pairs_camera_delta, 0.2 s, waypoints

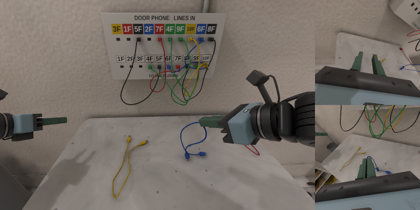R 130 45 358, -55 11 83, 77 -32 55, 2. L -340 54 454, 41 1 91, 91 -12 -40, 28. Base. Head 2 31. Camera 1208, 0 -86 -51

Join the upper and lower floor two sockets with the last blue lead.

R: position x=-29 y=+30 z=-3 rotation rx=-3.4 ry=+0.2 rz=-3.3 grip=-2 | L: position x=+0 y=+0 z=+0 | base forward=+0 left=+0 turn_left=+0.0
